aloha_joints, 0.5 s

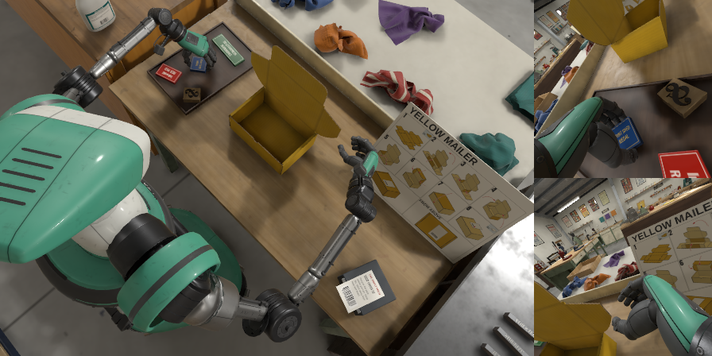R joints 24 37 -11 90 75 -44 36, 608 -216 183, 23 85 -47, 96 -26 0, 29, tips 15 25 124, 22 69 125, 4 69 125, -12 68 121, -28 70 109. L joints 33 40 -14 64 75 -73 -65, 540 366 19, 1 -1 -100, -59 81 -1, 51, tips 15 -9 124, 21 -75 125, 4 -74 125, -12 -74 122, -28 -71 109. Torso joints 310. Base. Camera 82 -346 1183, 27 20 -94, 71 -70 5
[0.579, 0.703, -0.248, 1.122, 1.316, -1.282, -1.140, 0.53, 0.015, -0.009, 0.124, 0.021, -0.075, 0.125, 0.004, -0.074, 0.125, -0.012, -0.074, 0.122, -0.028, -0.071, 0.109, 0.425, 0.651, -0.187, 1.579, 1.300, -0.772, 0.630, 0.30, 0.015, 0.025, 0.124, 0.022, 0.069, 0.125, 0.004, 0.069, 0.125, -0.012, 0.068, 0.121, -0.028, 0.070, 0.109, 0.310, 0.000, 0.000, 0.000]

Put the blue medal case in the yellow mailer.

[0.567, 0.746, -0.231, 1.266, 1.308, -1.326, -1.009, 0.37, 0.015, -0.023, 0.123, 0.020, -0.067, 0.124, 0.004, -0.069, 0.124, -0.012, -0.072, 0.122, -0.028, -0.071, 0.109, 0.423, 0.652, -0.186, 1.581, 1.302, -0.771, 0.629, 0.30, 0.015, 0.025, 0.124, 0.022, 0.069, 0.125, 0.004, 0.069, 0.125, -0.012, 0.068, 0.121, -0.028, 0.070, 0.109, 0.310, 0.000, 0.000, 0.000]
